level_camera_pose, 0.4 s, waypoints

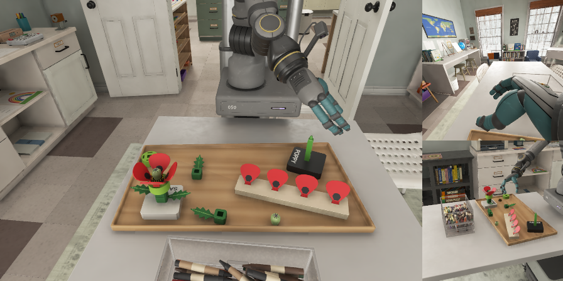R 223 253 399, 72 67 -20, -26 -1 -97, 49, tips 13 8 104, 17 70 105, 4 70 105. Base. Camera 518, -3 59 81, 100 5 0
R556563350572567480474499403049t500500500i500500500m500500500 B500500500

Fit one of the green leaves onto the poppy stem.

R503572362518587454407499462049i501500500
